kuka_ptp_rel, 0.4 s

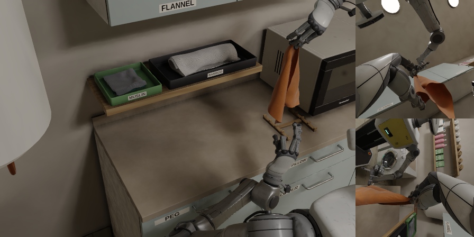R joints 96 41 -23 70 126 -104 -86, 628 -63 483, 34 55 -77, -85 52 -1, 0, tips 18 48 133, 27 54 136, 7 53 137, -12 51 132. L joints 33 29 -56 101 -127 -58 117, 528 -36 193, 84 -29 46, 53 23 -82, 100, tips 9 6 134, 25 -111 135, 7 -111 135, -10 -44 72. Torso joints 662. Base. Camera -330 543 996, 78 -18 -61, -23 -97 -1

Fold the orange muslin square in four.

R: GRIP(0.2)
L: PTP_REL {A1 0.08, A2 -4.04, A3 0.33, A4 -3.18, A5 -2.26, A6 -3.74, A7 -1.33}
L: GRIP(88.5)
L: SET_thumb({thumb_x 1.8, thumb_y -7.2, thumb_z -0.1})
L: SET_index({index_x 0.7, index_y 8.0, index_z 0.7})
L: SET_middle({middle_x -0.1, middle_y 6.9, middle_z 0.0})
